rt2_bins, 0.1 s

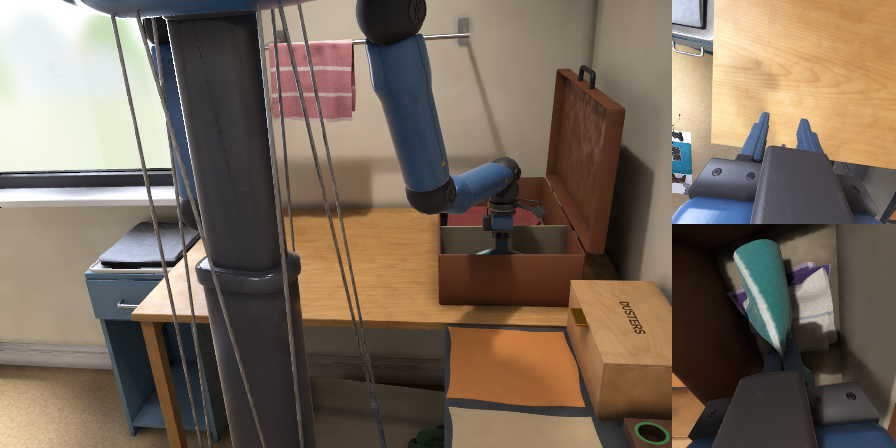R 462 -365 846, -8 -1 -100, 99 14 -8, 8. L 341 358 982, 20 4 -98, 20 -98 1, 41. Base. Camera -895 -507 1516, 85 37 -38, 37 -93 -8

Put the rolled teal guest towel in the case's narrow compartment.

0 126 127 127 128 131 129 239 128 128 128 128 128 128 143 128 128 128
